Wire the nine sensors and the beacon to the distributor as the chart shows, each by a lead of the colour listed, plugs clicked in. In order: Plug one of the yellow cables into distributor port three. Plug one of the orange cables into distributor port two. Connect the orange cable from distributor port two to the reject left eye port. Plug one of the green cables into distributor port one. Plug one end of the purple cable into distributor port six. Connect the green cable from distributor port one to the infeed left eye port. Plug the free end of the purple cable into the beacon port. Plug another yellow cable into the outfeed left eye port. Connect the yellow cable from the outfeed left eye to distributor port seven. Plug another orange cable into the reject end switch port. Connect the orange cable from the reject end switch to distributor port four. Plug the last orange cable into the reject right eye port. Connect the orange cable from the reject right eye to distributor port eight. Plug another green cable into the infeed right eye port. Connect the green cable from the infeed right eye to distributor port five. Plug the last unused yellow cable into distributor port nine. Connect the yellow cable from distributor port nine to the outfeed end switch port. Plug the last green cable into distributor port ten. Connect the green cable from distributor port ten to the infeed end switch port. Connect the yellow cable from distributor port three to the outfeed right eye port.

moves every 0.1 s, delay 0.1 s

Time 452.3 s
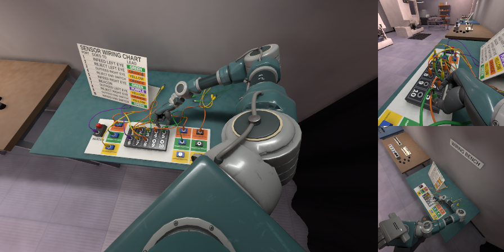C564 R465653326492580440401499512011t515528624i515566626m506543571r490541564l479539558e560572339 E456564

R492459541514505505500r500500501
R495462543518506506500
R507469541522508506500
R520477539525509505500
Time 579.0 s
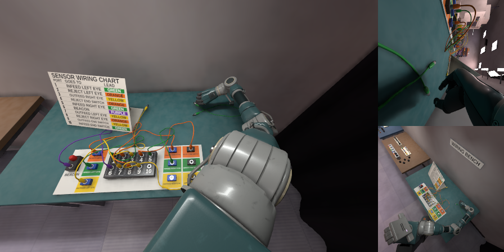C555 R516648403446564554430500429011t515528625i515566626m506543574r490540566l478539559e567604317 E447555

R499523499495496504500
R499525499496497503500i500504500
R499520498
R499510497
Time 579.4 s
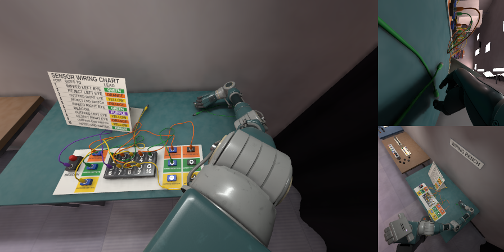C555 R516657403441564549433493427018t515524625i515570626m506544574r490540566l478539559e560604321 E447555

R500502497
Rt504500500
hold
Rt505505500i500496500
Rt504506500i500494500
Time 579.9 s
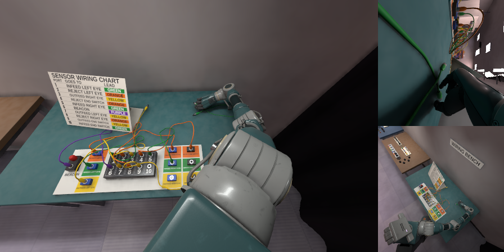C555 R516659403441564549433494426018t512523624i515570626m506544574r490540566l478539559e559605322 E447555

Ri500494500
Rt503506500i500494500
Rt503505500i500494500
Rt503505500i500493500
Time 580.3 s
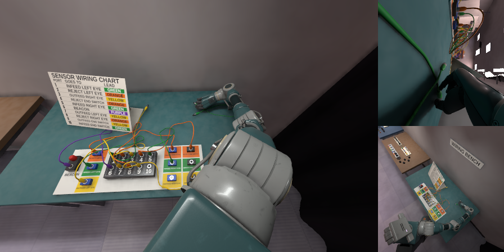C555 R516659403441564549433494426011t512528624i515564626m506543574r490540566l478539559e559605322 E447555

Rt503505500i501493500
Rt503506500i501492499
Rt502505500i501491499
Rt502503499i501493498
